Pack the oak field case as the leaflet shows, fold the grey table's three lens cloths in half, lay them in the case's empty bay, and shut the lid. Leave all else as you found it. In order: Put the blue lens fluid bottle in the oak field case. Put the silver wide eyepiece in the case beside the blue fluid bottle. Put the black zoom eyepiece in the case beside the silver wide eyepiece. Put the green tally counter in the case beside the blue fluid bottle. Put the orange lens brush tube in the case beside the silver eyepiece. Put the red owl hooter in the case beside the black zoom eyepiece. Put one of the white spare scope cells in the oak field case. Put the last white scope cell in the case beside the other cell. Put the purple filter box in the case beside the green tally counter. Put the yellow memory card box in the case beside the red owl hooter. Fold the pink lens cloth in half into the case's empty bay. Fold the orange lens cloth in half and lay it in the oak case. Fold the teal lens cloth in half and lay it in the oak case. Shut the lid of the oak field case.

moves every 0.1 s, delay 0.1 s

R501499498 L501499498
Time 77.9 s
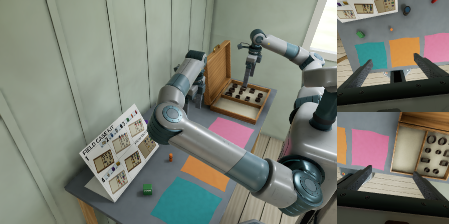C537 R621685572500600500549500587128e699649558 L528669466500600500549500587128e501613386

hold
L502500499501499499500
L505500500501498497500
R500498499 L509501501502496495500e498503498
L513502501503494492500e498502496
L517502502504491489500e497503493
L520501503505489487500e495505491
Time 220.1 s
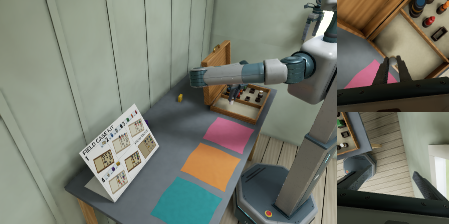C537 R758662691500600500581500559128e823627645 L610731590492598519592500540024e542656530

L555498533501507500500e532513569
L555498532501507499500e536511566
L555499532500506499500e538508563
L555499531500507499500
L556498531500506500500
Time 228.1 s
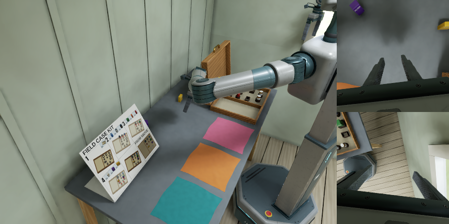C537 R758662690500600500581500559128e823627645 L527732564477597506527501596052e541643478

L436501486501480502503
L436501486501481502500
L437502486500481501500
L437503487500481501500
L439504487500482502500
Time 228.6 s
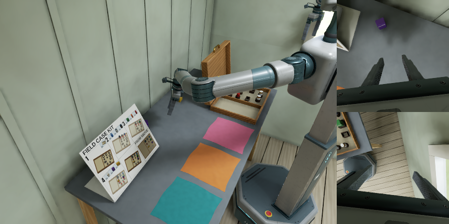C537 R758662690500600500581500559128e823627645 L500733558475597499499500600056e540643481

L443507488500486502500
L449510489500490502500e496507526
L456512491500494501500e498508524
L463513492e498507523
L471513494
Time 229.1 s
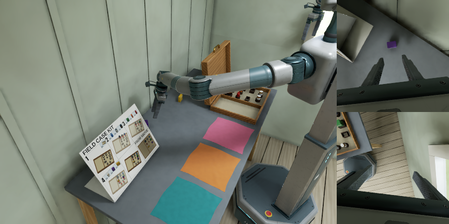C537 R758662690500600500581500559128e823627645 L477737554475597494480501598056e539646490

L477512495
L484508496
L489505497
L494502499
hold
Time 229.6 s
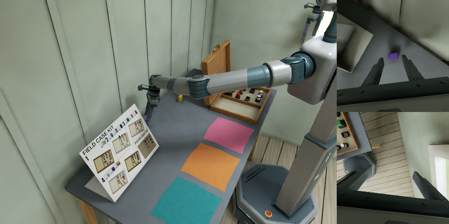C537 R758662690500600500581500559128e823627645 L468741552475597494479501598056e538649496

hold
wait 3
L501499499
L502499500
hold
hold
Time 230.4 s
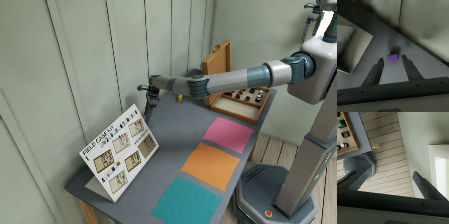C537 R758662690500600500581500559128e823627645 L467742552475597494479501598056e538649497

L501499499
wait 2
L500501499
L500503499
L500507499
L499511499501500501497
L499515498
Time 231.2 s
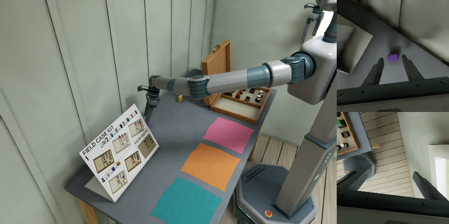C537 R758662690500600500581500559128e823627645 L467743552475597494479501598056e539650497

L498518498
L499517498500499500500
L499515499
L499511499
L499507499
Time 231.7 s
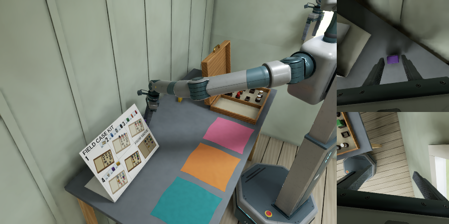C537 R758662690500600500581500559128e823627645 L466750552475597494478500598053e539654499

L500504499
hold
hold
L500499499501500500496
hold
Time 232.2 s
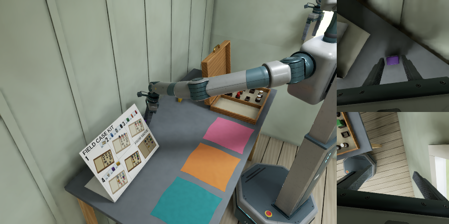C537 R758662690500600500581500559128e823627645 L466752552474597494478500598053e539655500

L500499499500500500496
hold
L501499500500500500496
hold
L501499499500500500496
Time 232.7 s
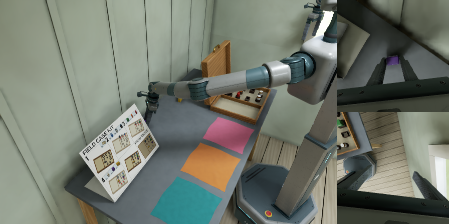C537 R758662690500600500581500559128e823627645 L466752552475597494478500598041e539655500

hold
L501499499500500500496
hold
L501499499500500500496
hold
L500499499500500500496
L500499499500500500505
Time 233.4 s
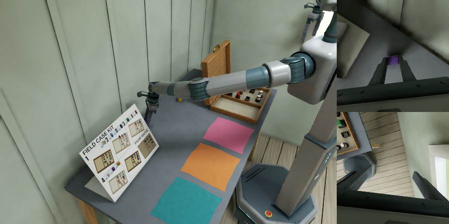C537 R758662690500600500581500559128e823627645 L466752552475597494478500598035e539655500

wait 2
L501495500
L501491500
L502482499
L503475499
L506465500500501500500e498481488
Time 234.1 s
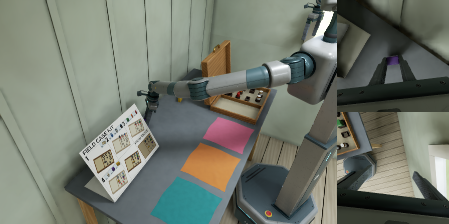C537 R758662690500600500581500559128e823627645 L466750552475597494478500598035e539654499

L510458501
L523457504500504500500
L536461506500507500500
L550473509500510500500
L558485510500512499500
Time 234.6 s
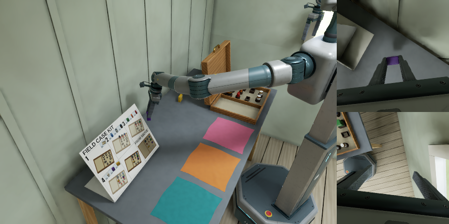C537 R758662690500600500581500559128e823627645 L472735553474596495482500598035e539646490

L564495511500513499500
L565499512500514499500e504494480
L566501512500514499500
L566501512500514499500
L566501511500514499500
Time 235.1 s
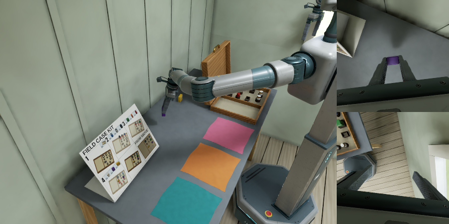C537 R758662690500600500581500559128e823627645 L497731558473596500500500600035e540642480

L566501512500514499500
L566501512500514499500
L565501512500513499500
L565501512500513499500e498502509
L565500513500513499500
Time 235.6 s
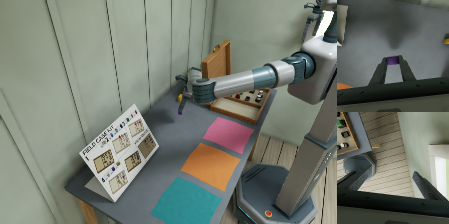C537 R758662690500600500581500559128e823627645 L523731563473596506520500598035e541643477

L565500514500513499500
L564500516500512499500
L563500518500511499500
L563500520500510499500
L562499522500509500500e495513546
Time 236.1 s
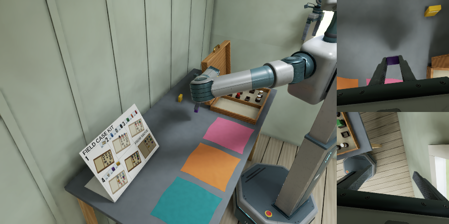C537 R758662690500600500581500559128e823627645 L550732569475596510537500593035e540646484

L561499524500509500500e497513554
L560498527500508500500
L559498529500507499500
L558498530500506499500
L556498532500505500500e509516571
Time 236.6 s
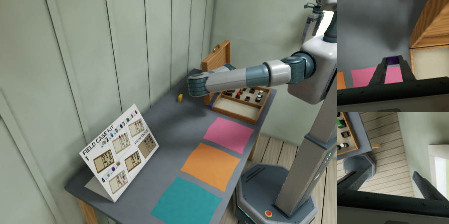C537 R758662691500600500581500559128e823627645 L575731580477596513548500588035e539652506

L555497534500504500500e514515574
L554497535500503500500e518514574
L554497537500503499500e523513573
L554497537e527513571
L553497538501502500500e531512569
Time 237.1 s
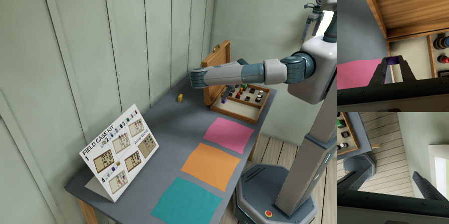C537 R758662691500600500581500559128e823627645 L598731594478596514553500585035e544658535

L552497538e534511566
L551498539501501500500e537509563
L550498540
L549499541
L549499541
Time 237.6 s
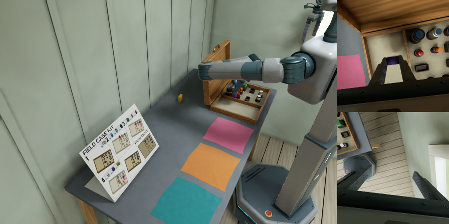C537 R758662691500600500581500559128e823627645 L619730610478596514554500584035e559663563

L548499542
L548499543e547492550
L547500544501499500500e547483549
L546500545501498500500e548484545
L545500544e549491539
